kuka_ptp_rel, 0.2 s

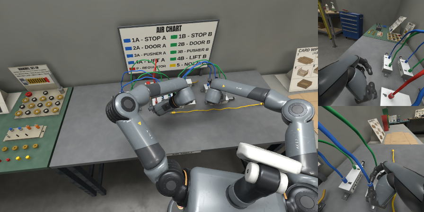R joints 112 31 -104 75 -107 74 -19, 680 10 64, 60 30 -74, 30 -94 -15, 2, tips 17 33 108, 25 57 109, 6 45 63, -14 43 56. L joints 135 73 -133 110 -91 98 16, 492 340 112, 55 38 -74, 70 -69 16, 10, tips 18 -28 108, 26 -64 109, 6 -44 75, -13 -41 67. Torso joints 519. Base. Camera -102 198 854, 62 13 -77, 18 -98 -3

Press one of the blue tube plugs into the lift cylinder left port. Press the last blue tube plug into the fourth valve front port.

R: PTP_REL {A1 -0.23, A2 -0.15, A3 -0.08, A4 -0.10, A5 -0.19, A6 -0.16, A7 0.17}
R: GRIP(0.0)
L: PTP_REL {A1 0.04, A2 0.00, A3 0.01, A4 0.06, A5 0.02, A6 0.04, A7 0.05}
L: GRIP(9.6)
